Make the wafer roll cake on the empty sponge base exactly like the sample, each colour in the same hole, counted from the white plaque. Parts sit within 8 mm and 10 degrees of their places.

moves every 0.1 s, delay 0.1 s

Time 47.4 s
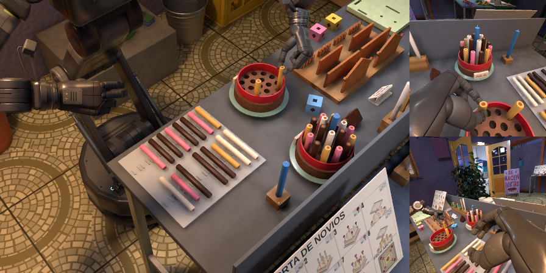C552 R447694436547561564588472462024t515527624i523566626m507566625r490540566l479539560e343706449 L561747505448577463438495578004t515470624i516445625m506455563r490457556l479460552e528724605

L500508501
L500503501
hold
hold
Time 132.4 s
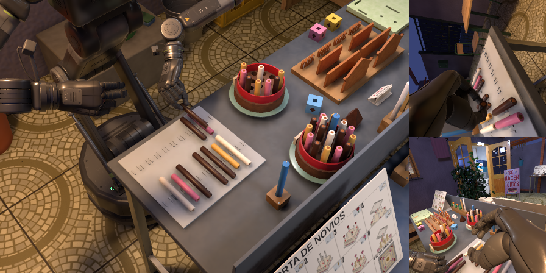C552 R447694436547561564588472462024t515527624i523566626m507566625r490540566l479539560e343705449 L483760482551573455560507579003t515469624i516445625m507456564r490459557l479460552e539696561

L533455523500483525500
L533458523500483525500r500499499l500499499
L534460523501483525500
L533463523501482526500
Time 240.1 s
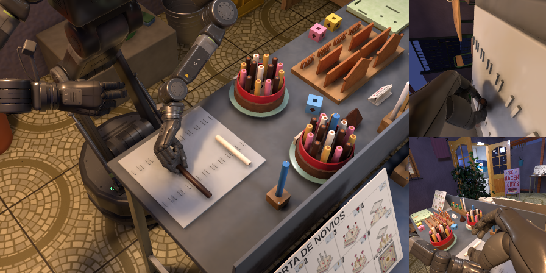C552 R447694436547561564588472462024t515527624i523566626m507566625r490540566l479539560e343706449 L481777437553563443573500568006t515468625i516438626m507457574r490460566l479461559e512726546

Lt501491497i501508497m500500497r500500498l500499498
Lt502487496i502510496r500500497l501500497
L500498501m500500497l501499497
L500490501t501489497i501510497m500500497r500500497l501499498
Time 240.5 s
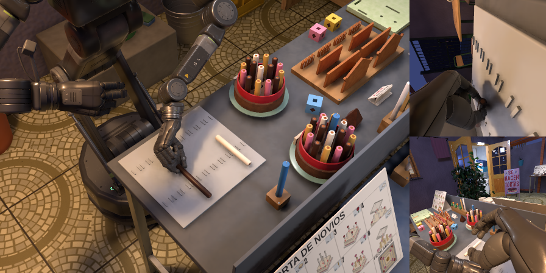C552 R447694436547561564588472462024t515527624i523566626m507566625r490540566l479539560e343706449 L481777437553563443573500568003t515467624i516440625m507456572r490460563l479461557e512726546

L501481502t501490497m500500497r500500497l501500498
L505473507500498503500m500500497l500500498
L511469513501496507500m500500497r500500497l500500498
L518464520501492512500e525486516
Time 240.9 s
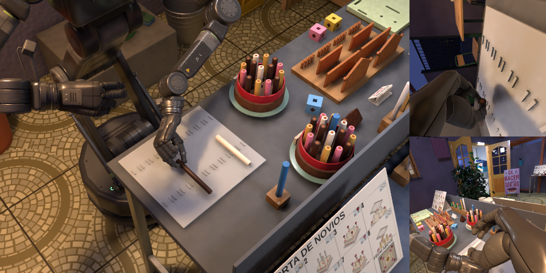C552 R447694436547561564588472462024t515527624i523566626m507566625r490540566l479539560e343706449 L482770438552564444573502569002t516466624i516441625m507456568r490460560l479460555e514724546

L523458526501489516500m500500497r500499497l500499498e529484522
L526455531501487518500
L528453533501487519500m500500497l500499498
L529453534501486520500m500499498r499499499
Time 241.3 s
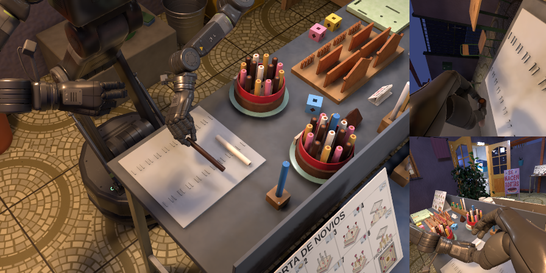C552 R447694436547561564588472462024t515527624i523566626m507566625r490540566l479539560e343706449 L490755448545575452560514578002t516466623i516441625m507456565r490459557l479459552e525719555

L530454534502486521500
L531455535502485522500
L532455535502485522500m500500499r500499499
L532456536502485522500
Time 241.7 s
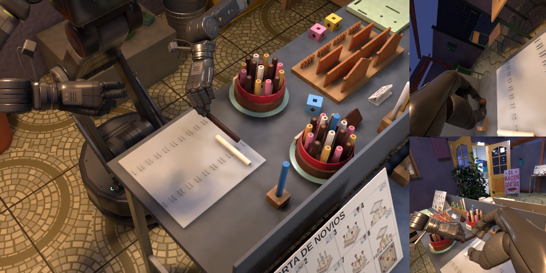C552 R447694436547561564588472462024t515527624i523566626m507566625r490540566l479539560e343706449 L501739461530587461539527588002t516466623i516441625m507455563r490458557l478459551e534713568

L533457537502485522500e517477538
L534459538502484523500e515476541
L534460539502484524500
L535462540502483524500
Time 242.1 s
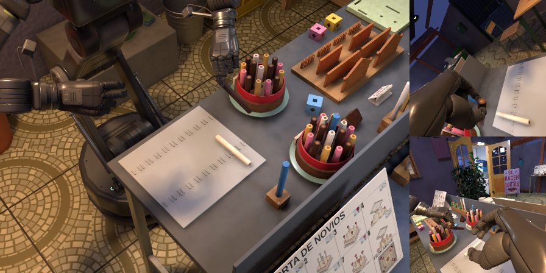C552 R447694436547561564588472462024t515527624i523566626m507566625r490540566l479539560e343705449 L512725473513593466515532594002t516466623i516441625m507455563r490457556l478459551e541705583

L536464541502483524500
L536467542502483524500
L537471542502483525500
L538476543502483526500
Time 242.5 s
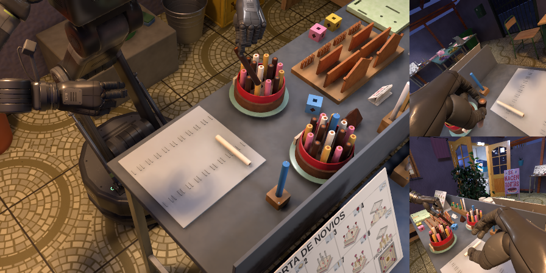C552 R447694436547561564588472462024t515527624i523566626m507566625r490540566l479539560e342705449 L526710491487594469480528594002t516466623i516441625m507455563r490457556l478459551e543697600

L537480543502483525500
L536485543502483525500
L534488540502484524500
L531494536501486521500
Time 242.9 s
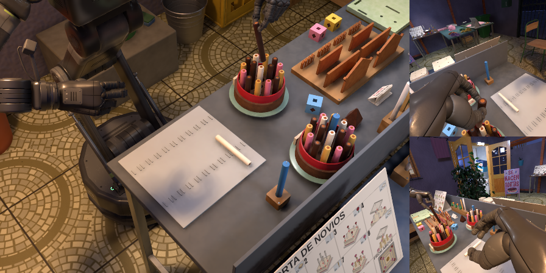C552 R447694436547561564588472462024t515527624i523566626m507566625r490540566l479539560e343705450 L539703507464587466452514587002t516466623i516441625m507455563r490457556l478459551e541689617

L525498529501489517500
L517505520501492512500
L510510512501495507500
L504510505501498503500
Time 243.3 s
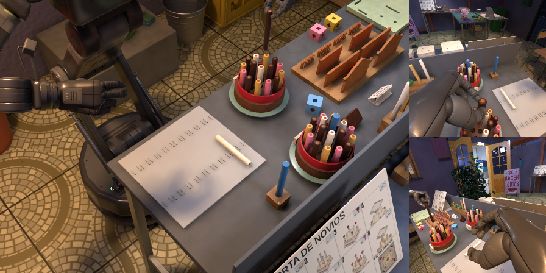C552 R447694436547561564588472462024t515527624i523566626m507566625r490540566l479539560e343705450 L548702517451578461439501579002t516466623i516441625m507455563r490457556l478459551e536684628

hold
hold
hold
hold
hold
